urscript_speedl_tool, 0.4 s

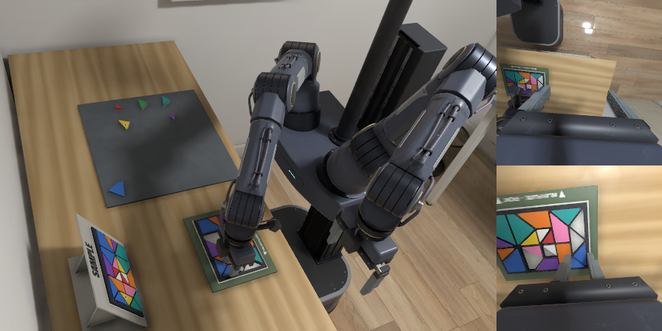R 115 963 587, 0 100 0, 41 0 -91, 30. L 323 728 472, 0 100 0, 43 0 -90, 110. Base. Camera 1000, 12 71 69, 99 -16 0

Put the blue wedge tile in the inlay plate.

speedl(in_tool([-0.078, -0.130, -0.038, 0.00, -0.01, -0.54]), a=5) # right
rq_move(130) # right
speedl(in_tool([0.000, 0.000, 0.000, 0.00, 0.00, 0.00]), a=5) # left
rq_move(0) # left
set_base([0.000, 0.000, 0.000])
